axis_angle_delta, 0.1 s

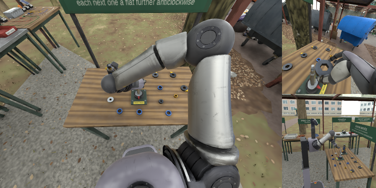R 457 -63 227, 59 -10 -80, -16 -99 0, 33, tips 13 8 105, 13 70 105, 5 38 53, -9 36 47. Base. Head -11 57. Camera 120 -14 628, 54 -10 -84, -19 -98 0

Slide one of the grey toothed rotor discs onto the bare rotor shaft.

position: 1.3 -0.3 0.0; rotation: 0.50 -0.85 0.17 0.1; gripper: 1.8; thumb: 0.2 1.8 -0.2; index: 0.1 -1.8 -0.2; middle: 0.0 0.0 0.0; ring: 0.0 0.0 0.1
base: 0.0 0.0 0.0
head: -0.1 -0.1
